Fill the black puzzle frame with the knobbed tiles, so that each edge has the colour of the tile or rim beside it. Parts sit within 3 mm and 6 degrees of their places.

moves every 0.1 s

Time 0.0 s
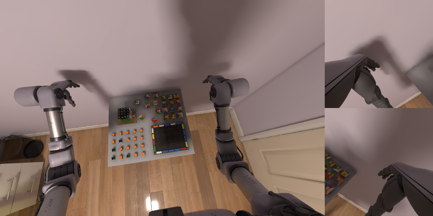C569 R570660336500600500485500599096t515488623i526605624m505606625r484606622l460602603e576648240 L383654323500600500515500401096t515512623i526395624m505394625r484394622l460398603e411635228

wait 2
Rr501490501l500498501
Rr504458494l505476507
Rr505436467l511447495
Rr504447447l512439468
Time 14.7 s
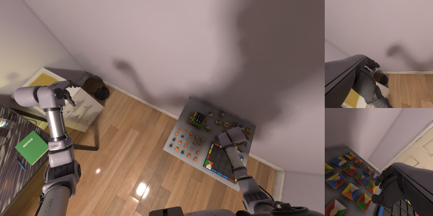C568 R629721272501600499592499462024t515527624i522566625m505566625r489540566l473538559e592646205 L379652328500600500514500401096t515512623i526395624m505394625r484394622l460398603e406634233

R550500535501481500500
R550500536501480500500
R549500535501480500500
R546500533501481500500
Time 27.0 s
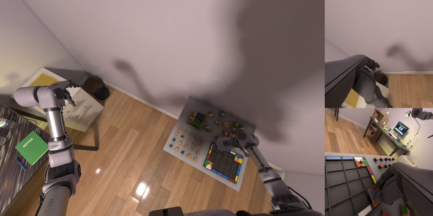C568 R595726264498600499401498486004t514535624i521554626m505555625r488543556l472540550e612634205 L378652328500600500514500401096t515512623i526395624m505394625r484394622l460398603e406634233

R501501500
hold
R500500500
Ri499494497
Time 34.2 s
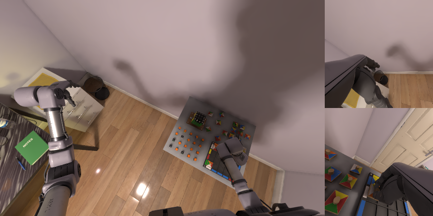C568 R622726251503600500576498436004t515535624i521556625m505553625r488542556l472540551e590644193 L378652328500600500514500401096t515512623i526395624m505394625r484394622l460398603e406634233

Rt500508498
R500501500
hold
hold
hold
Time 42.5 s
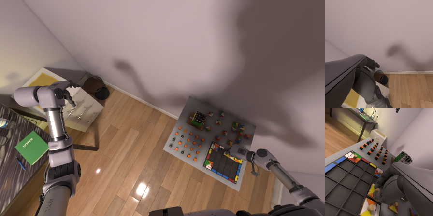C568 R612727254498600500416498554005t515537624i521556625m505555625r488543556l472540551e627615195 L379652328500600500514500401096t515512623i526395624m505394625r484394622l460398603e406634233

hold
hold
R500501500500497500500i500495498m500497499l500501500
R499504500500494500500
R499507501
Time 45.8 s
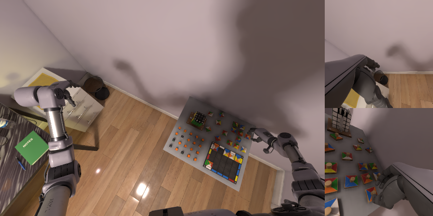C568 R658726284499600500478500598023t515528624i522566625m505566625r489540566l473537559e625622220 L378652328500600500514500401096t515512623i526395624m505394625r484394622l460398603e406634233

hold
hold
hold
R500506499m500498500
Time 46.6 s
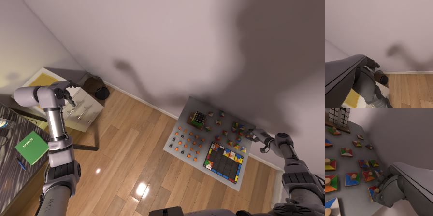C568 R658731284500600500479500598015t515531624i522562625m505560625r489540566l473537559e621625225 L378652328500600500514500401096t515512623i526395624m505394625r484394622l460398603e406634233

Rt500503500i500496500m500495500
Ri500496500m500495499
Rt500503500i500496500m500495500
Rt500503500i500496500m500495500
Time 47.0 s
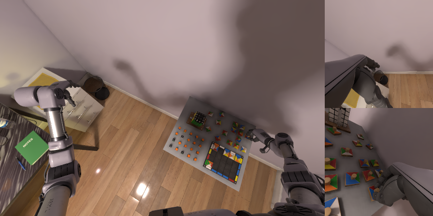C568 R658731284500600500479500598007t515534624i521558625m505555626r489540566l473537559e621626226 L379652328500600500514500401096t515512623i526395624m505394625r484394622l460398603e406634233

R500498500500499500500t500504500i500496500m500501500
R500490499500496500500t500501500i500499500m500499499
R499480497500491500500t500505498i500498499m500497498r500500499l500500499
R491475486500480500500t500507498m500495498r500500497l500500497
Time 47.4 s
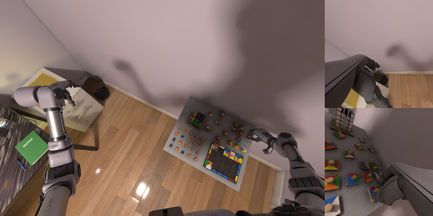C568 R657725283500600500470500595006t515535624i521557625m505554625r489540565l473538559e624623222 L379652328500600500514500401096t515512623i526395624m505394625r484394622l460398603e406634233

R481477472500469501500t500506498m500497499
R471487457500464501500i500497499m500497499r500500497
R465495450500462501500t501506498r500500497l500500498
R463499445500461502500t501507498i500496498m500496498l500500498
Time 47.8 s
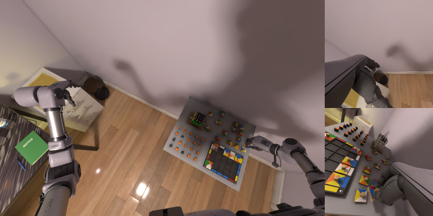C568 R645721265500600500426500567005t515535624i521557625m505553625r489540561l473538556e631613211 L378652328500600500514500401096t515512623i526395624m505394625r484394622l460398603e406634233

R463499444500460502500r500500497l500500498
R464500446499460501500i500496499r500501497l500500498
R467502452499461501500l500501498
R472505460499462501500r500501497l500501498
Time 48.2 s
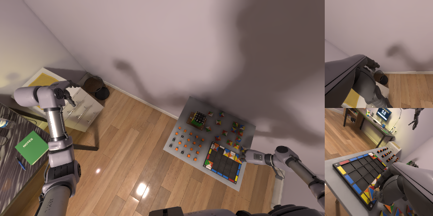C568 R630721243499600500401499515004t516535624i521557625m505553625r488541558l473538553e634607202 L378652328500600500514500401096t515512623i526395624m505394625r484394622l460398603e406634233

R479509469499464501500
R488513482499471501500
R494515492499480501500r500501499l500501499
R498510498499490500500
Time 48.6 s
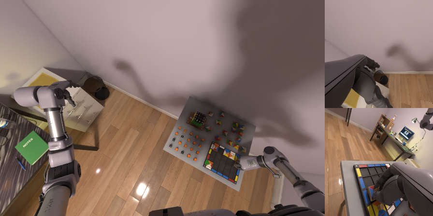C568 R625726236498600498402498479004t516535624i521556625m505553625r488542556l473539552e628615200 L378652328500600500514500401096t515512623i526395624m505394625r484394622l460398603e406634233

hold
R501501500
Rt500507498m500497499l500501499
hold
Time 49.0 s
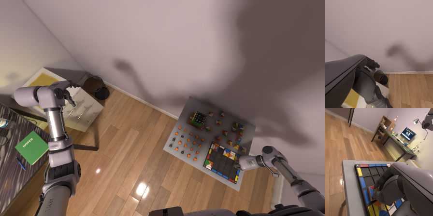C568 R626727236499600498403498478004t516535624i521556625m505553625r488543556l472540551e627617200 L378652328500600500514500401096t515512623i526395624m505394625r484394622l460398603e406634233

hold
hold
R499501501500496500500
R498503502500493500500
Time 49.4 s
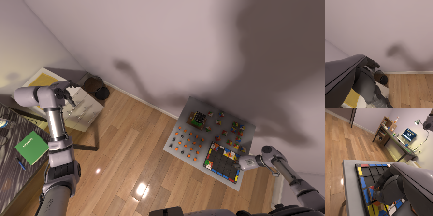C568 R625727236499600498403499474005t516535624i521556625m505553625r488543556l472540551e627618200 L379653328500600500514500401096t515512623i526395624m505394625r484394622l460398603e406634233

R499507502500495500500
R500509500500498500500
R500506499
Ri500494498
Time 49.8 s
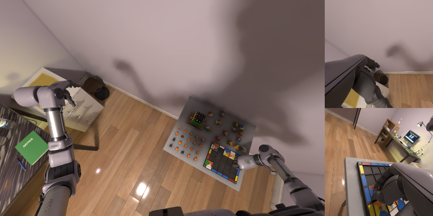C568 R625730237499600498404498471004t516536624i521557625m505553625r488543556l472540551e624621201 L378652328500600500514500401096t515512623i526395624m505394625r484394622l460398603e406634233

R500501500
hold
Rt500505498i500496498
R500500500t500502500i500499500m500499500
Rt500499500i500501500m500501500
hold
R500500500t500499500i500501500m500501500
Rt500499500i500501500m500502500
Rt500497500i500503500m500504500
Rt500492500i501508500m500510500r500499503l500499502
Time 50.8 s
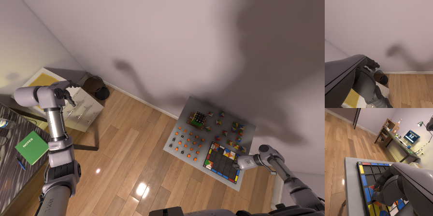C568 R625730237499600498404498471009t515534624i521559626m505556625r488543556l472540551e624621201 L379652328500600500514500401096t515512623i526395624m505394625r484394622l460398603e406634233

R500498500t500491500m500511500r500498506l500499504
R501489501500502500500t500494500m500508500r500497507l500499505
R503480504500505500500r500499506l500499505
R514480515500514500500t500501500r500500504l500499504
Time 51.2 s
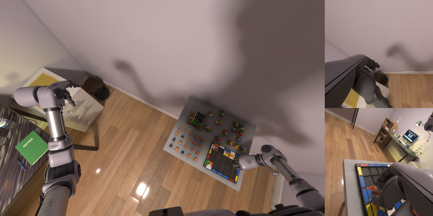C568 R626725237499600498403499474025t515526624i522566626m505566625r489540563l473539556e628616200 L379652328500600500514500401096t515512623i526395624m505394625r484394622l460398603e406634233

R524486529501525500500t500502500r500500503l500499503
R531494538501530500500l500499502
R533499540501531500500
R529503537501531499500
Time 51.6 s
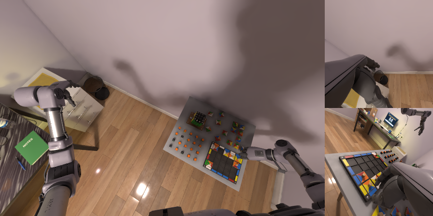C568 R638722252499600499401499514024t515528624i522566626m505566625r489540566l473538559e630615209 L378652328500600500514500401096t515512623i526395624m505394625r484394622l460398603e406634233

R525507531501531499500
R516512519500527499500
R508514509500521499500
R503510503500512499500
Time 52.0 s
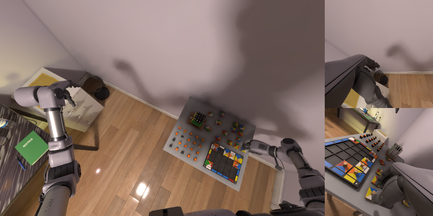C568 R645726261499600499414500551024t515528624i522566626m505566625r489540566l473538559e627619215 L378652328500600500514500401096t515512623i526395624m505394625r484394622l460398603e406634233

hold
hold
hold
R499506500i500497500m500498500
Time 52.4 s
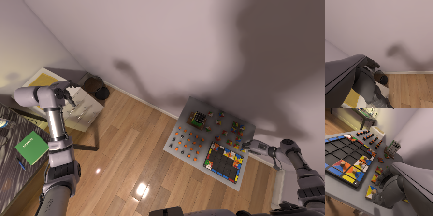C568 R645726261500600500416500554024t515528624i522566626m505566625r489540566l473538559e627620215 L379652328500600500514500401096t515512623i526395624m505394625r484394622l460398603e406634233

R499511500t500504500i499494500m500495500
R498511500
R499509500i499494500m500495500
Rt499503500i499494499m500495500
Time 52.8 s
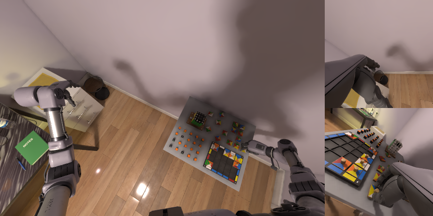C568 R645731261500600500416500554015t516531624i522560626m505561625r489540566l473538559e623624219 L379652328500600500514500401096t515512623i526395624m505394625r484394622l460398603e406634233

Rt499503500i499494499m500495500
Rt500503500i499494500m500495500
Rt500504500m500495500
Rt500499500i500501500m500495500
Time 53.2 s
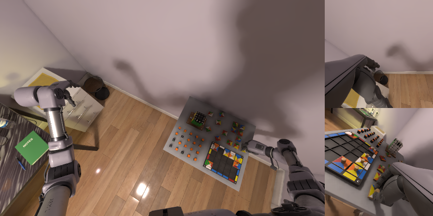C568 R645731261500600500416500554007t515533624i521555626m505555626r489540566l473538559e623624219 L379652328500600500514500401096t515512623i526395624m505394625r484394622l460398603e406634233

R500499500t500501500i500497499m500499500
R500490500500501500500t501506498i500495498m500498498r500500499l500500499
R497480500t501508498m500499498r500500497l500500497
R484475499500501500500t501508498m500498499
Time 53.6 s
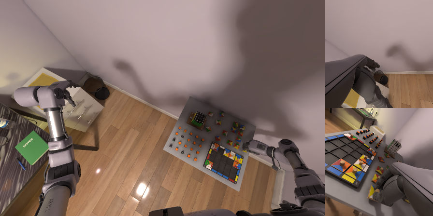C568 R645727261500600500416500555006t515533624i521554625m505554625r489540565l473538558e627620214 L379652328500600500514500401096t515512623i526395624m505394625r484394622l460398603e406634233

R466478498500502501500r500500497
R451487497r500500497l500500498
R443495497501502501500t501508498i500495498m500497498l500500498
R442500497501503501500r500500497l500500498
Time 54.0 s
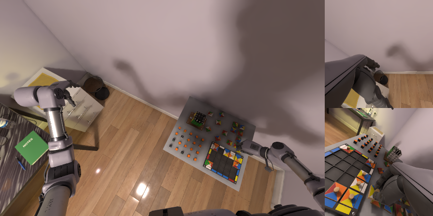C568 R626721260500600499418500557005t515534624i521554625m505554625r489540561l473538555e633608202 L378652328500600500514500401096t515512623i526395624m505394625r484394622l460398603e406634233

R446501497500503502500r500501497l500501498
R453504499500502502500m500497499l500501498
R463508500500502501500r500501498
R476513499
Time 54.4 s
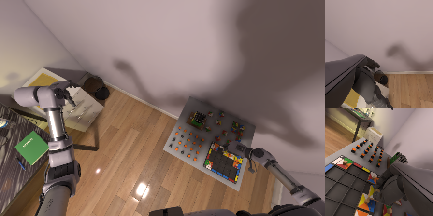C568 R606722259498600499420499560005t515534624i521554625m505554625r488541558l473538553e627614193 L378652328500600500514500401096t515512623i526395624m505394625r484394622l460398603e406634233

R489515499501501501500t501508498r500501499l500501499
R497510501t501507498i500495499m500498499
Rt501506498i500496499r500501500
hold
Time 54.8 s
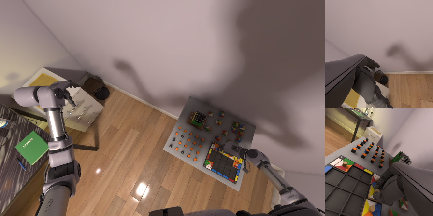C568 R603727259497600500421498561005t515534624i521554626m505554625r488542557l472539552e623620191 L379652328500600500514500401096t515512623i526395624m505394625r484394622l460398603e406634233

Rr500500501l500500501
hold
hold
hold
R498501500500503500500
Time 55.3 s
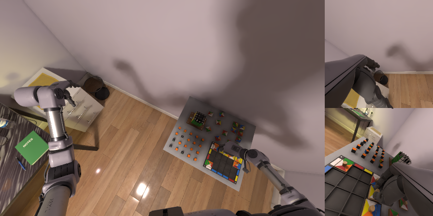C568 R603727259497600500421498561005t515534624i521554626m505554625r488542558l472539553e623620191 L379652328500600500514500401096t515512623i526395624m505394625r484394622l460398603e406634233

R497503500500506500500
R497507500500505500500
R499509500
R500506500
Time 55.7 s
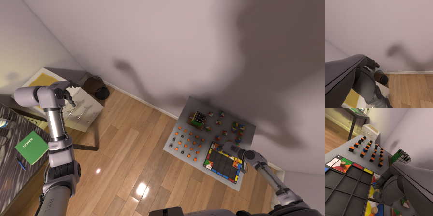C568 R602729259497600500424498565005t515534624i521554626m505554625r488542558l472539553e620622190 L378652328500600500514500401096t515512623i526395624m505394625r484394622l460398603e406634233

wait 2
Rt500503499i500498499m500499499
Rt500499500i500499500m500499500
R500499500i500501500m500501500
Rt500499500
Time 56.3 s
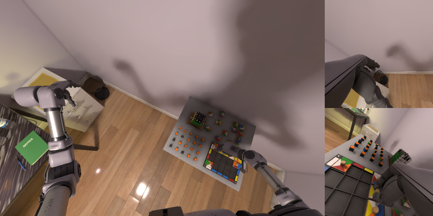C568 R603729259497600500424498565007t514532624i521554626m505555625r488542558l472539553e620622190 L379652328500600500514500401096t515512623i526395624m505394625r484394622l460398603e406634233

R500500500i500501500m500502500
Rt500499500i500502500m500502500
Rt500495500i501505500m500505500
R500498500t500493500i501511500m500510500r500499504l500499503
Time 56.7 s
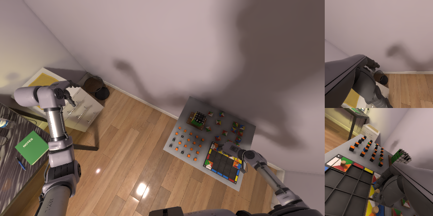C568 R603729259497600500424498565013t514530624i521558626m505558625r488542558l472539553e620622190 L379652328500600500514500401096t515512623i526395624m505394625r484394622l460398603e406634233

R500490500500502500500r500499505l500499504
R499481503499505499500t501498500r500499506l500499505
R493482517499514499500t501501500r500499504l500499504
R486487533500523500500r500499503
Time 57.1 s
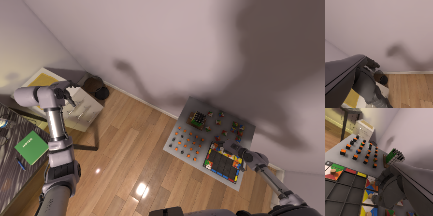C568 R601723264498600499434499575025t515526624i522566626m505566625r489540565l473538558e622619188 L379653328500600500514500401096t515512623i526395624m505394625r484394622l460398603e406634233

R479493546501529500500t500502500
R478497554501532499500r500500501
R477500554501532499500
R479501551500532499500
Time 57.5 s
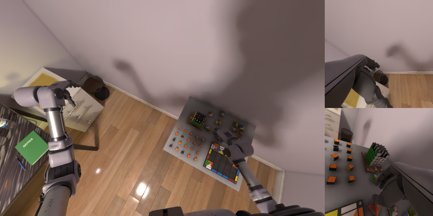C568 R592721285498600500474499596023t515528624i522566626m505566625r489540566l473538559e603636188 L379652328500600500514500401096t515512623i526395624m505394625r484394622l460398603e406634233

R482504544500532499500
R485508535500532498500
R490512522500527499500
R494513512500521499500
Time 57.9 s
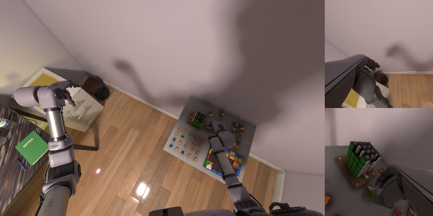C568 R587725298499600500515500599023t515528624i522566626m505566625r489540566l473538559e582648197 L378652328500600500514500401096t515512623i526395624m505394625r484394622l460398603e406634233

R498509504500512499500
hold
hold
hold
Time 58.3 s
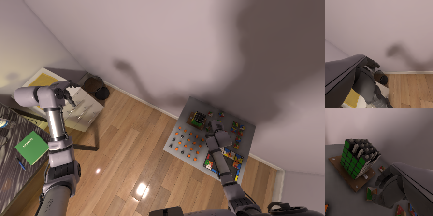C568 R587726298500600500522500597023t515528624i522566626m505566625r489540566l473538559e578649199 L379653328500600500514500401096t515512623i526395624m505394625r484394622l460398603e406634233

R500506500t500503500i500495499m500496500
R499511499t500504500i499493499m500495500
R499511499m500495500
R500509500t500504500i500496500m500495500
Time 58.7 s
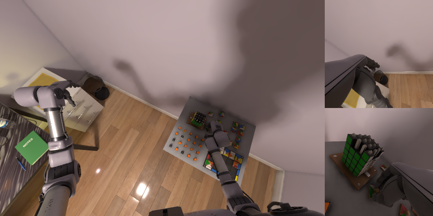C568 R586730298500600500522500598014t515532624i522560625m505561625r489540566l473538559e577650200 L378652328500600500514500401096t515512623i526395624m505394625r484394622l460398603e406634233

Rt500503500i500496500m500495500
Rt500503500i500496500m500495500
Rt500504500i500496500m500495500
Rt500504500i500496500m500495500
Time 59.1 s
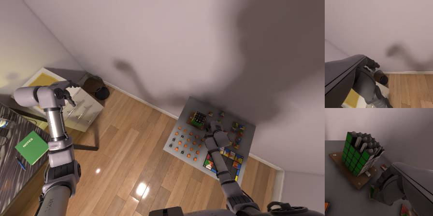C568 R587731298500600500522500598007t515534624i521557625m505555626r489540566l473538559e577650200 L379652328500600500514500401096t515512623i526395624m505394625r484394622l460398603e406634233

Rt500499500i500501500m500495500
R500499499t500504499i500498499m500499499
R501488498500503500500t501508497i500496498m500498497r500500497l500500498
R503477495500506500500t501506498i500498499m500500498
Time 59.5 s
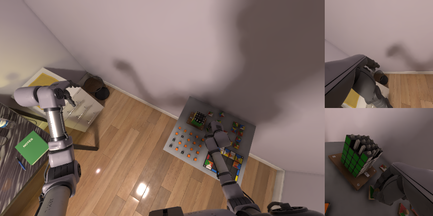C568 R587727298500600500525500597005t515535624i521556625m505554625r489540564l473538558e577650199 L378652328500600500514500401096t515512623i526395624m505394625r484394622l460398603e406634233

R511474480500510500500i500497499m500499499r500500497l500500497
R520480462500513500500t501505499m500498500r500500497
R527490449500515500500t500506499i500496499r500500497l500500498
R530497443501516501500t500507498i500495499m500497499l500500498
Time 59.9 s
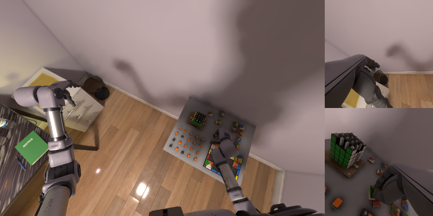C568 R596720281500600501543499590005t515536624i521557625m505554625r489540561l473538555e584644185 L379652328500600500514500401096t515512623i526395624m505394625r484394622l460398603e406634233

R531500441501516501500r500501497l500500498
R531500440501516500500t501508497i500494498m500496498l500501498
R530500442501516500500t501508498r500501497l500501498
R529502444501516500500
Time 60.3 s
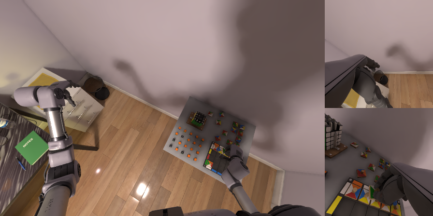C568 R608720256500600502563498578004t515536624i521556625m505554625r488541558l473539553e595630169 L378652328500600500514500401096t515512623i526395624m505394625r484394622l460398603e406634233

R525504452500516500500t501507498i500496499m500497499r500501498l500501498
R520508462500515500500t501506498m500498499r500501500l500501499
R513514475501513500500l500501500
R507517487501510500500r500500501
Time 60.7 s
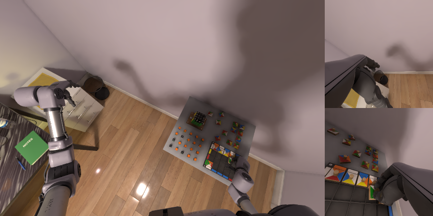C568 R616725242500600503577498563005t515535624i521556626m505554625r488542557l472539552e598624163 L379653328500600500514500401096t515512623i526395624m505394625r484394622l460398603e406634233

R501511496500506500500r500500501l500500501
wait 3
R500500500
hold
hold
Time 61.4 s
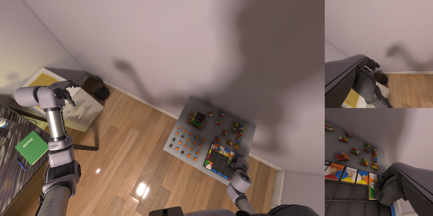C568 R616727241500600503579498561005t515535624i521556626m505554625r488542558l472539553e596626164 L379652328500600500514500401096t515512623i526395624m505394625r484394622l460398603e406634233

R500502500500503500500
R500504500500505500500
R499507500
R500509500
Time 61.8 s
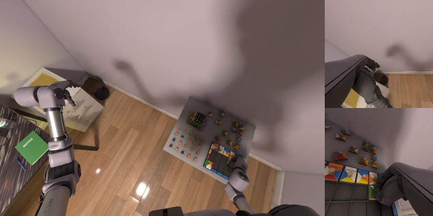C568 R616729241500600503582498557005t515535624i521556626m505554625r488542558l472539553e594627164 L379652328500600500514500401096t515512623i526395624m505394625r484394622l460398603e406634233

R500506500
R500502500
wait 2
Rt501503499i500498499m500499500
R500500500t499500500i500499500m500499500
Rt500499500i500501500m500501500
Rt500499500i500501500
Rt500499500i500501500m500502500
Rt500499500i500502500m500502500
Rt500495500i501506500m500506500
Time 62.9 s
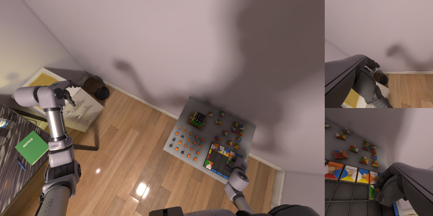C568 R616729241500600503582498557008t515534624i521558626m505556625r488542558l472539553e594628165 L379652328500600500514500401096t515512623i526395624m505394625r484394622l460398603e406634233

R500498500t500490500i501509500m500510500r500499504l500499503
R500489500500499500500t501489500i501507500r500499505l500499504
R502480504500497500500t500495500r500499506l500499505
R508481520500490500500t500501500r500499504l500499504
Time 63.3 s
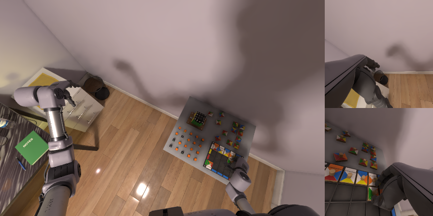C568 R616725242500600503581498559027t515524624i522566626m505565625r489541563l473538556e596625164 L378652328500600500514500401096t515512623i526395624m505394625r484394622l460398603e406634233

R514486537499484500500t500504500r500499503
R518493551499481500500
R520497556499480500500r500500501l500500501
R520499556500481500500
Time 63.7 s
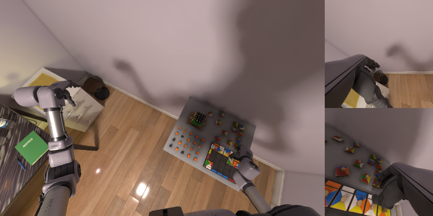C568 R623722261499600502563499578024t515528624i522566626m505566625r489540565l473538559e607626175 L378652328500600500514500401096t515512623i526395624m505394625r484394622l460398603e406634233

R521499557500481500500
R521500558500480499500
R521500558500480499500
R519500554499481499500
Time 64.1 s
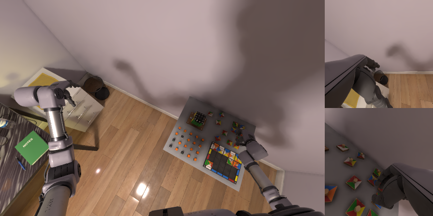C568 R632722285499600501539499592023t515528624i522566626m505566625r489540566l473538560e612631194 L379652328500600500514500401096t515512623i526395624m505394625r484394622l460398603e406634233

R519500551499480499500
R516503542499480499500
R512506534499481499500
R508510523499482500500
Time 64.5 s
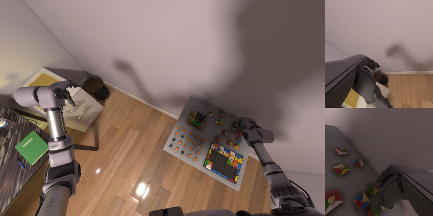C568 R639723304500600500511500599023t515528624i522566626m505566625r489540566l473538560e613634214 L379653328500600500514500401096t515512623i526395624m505394625r484394622l460398603e406634233

R504513514500485500500
R501509505500491499500
hold
R500501499500499500500
